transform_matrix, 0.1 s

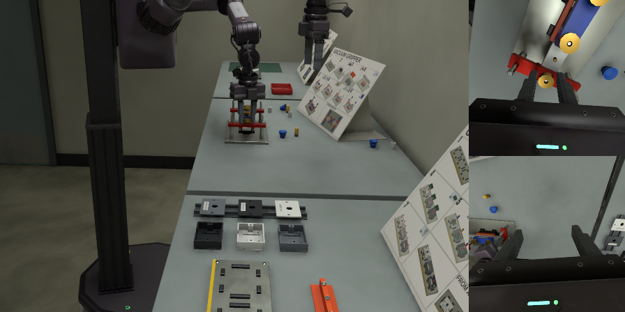R 494 -351 1155, 0 0 -100, -10 -100 0, 79. L 364 -133 929, 0 0 -100, 99 11 0, 31. Base. Camera -57 -1633 1390, 23 91 -36, 97 -24 2
right matrix: 0.995 -0.097 -0.001 0.494 -0.097 -0.995 -0.001 -0.351 -0.001 0.001 -1.000 1.155; gripper: 0.079
left matrix: -0.109 0.994 0.002 0.364 0.994 0.109 0.000 -0.133 -0.001 0.001 -1.000 0.929; gripper: 0.031
base: 0.000 0.000 0.000

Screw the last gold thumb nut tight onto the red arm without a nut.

left matrix: -0.548 0.836 0.001 0.364 0.836 0.548 0.001 -0.134 0.001 0.001 -1.000 0.930
